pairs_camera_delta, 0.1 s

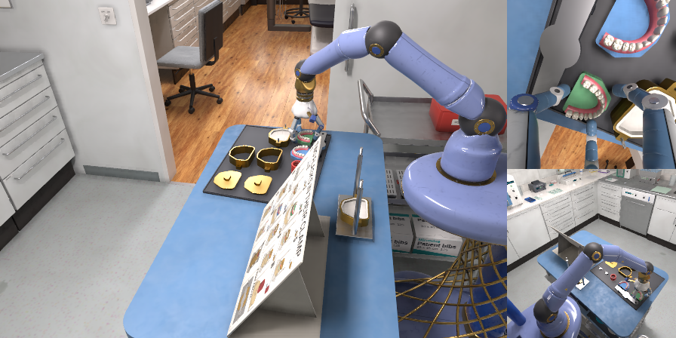R 185 -124 1485, 4 81 58, -95 -14 27, 72, tips 0 -44 146, 38 21 146, -38 22 146. Base. Camera 779, -4 -82 -57

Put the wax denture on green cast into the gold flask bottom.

position x=+0 y=+4 z=+2 rotation rx=+0.1 ry=+0.0 rz=+0.1 grip=+1 thumb thumb_x=+0 thumb_y=+1 thumb_z=+0 index index_x=-1 index_y=+0 index_z=+0 middle middle_x=+0 middle_y=+0 middle_z=+0
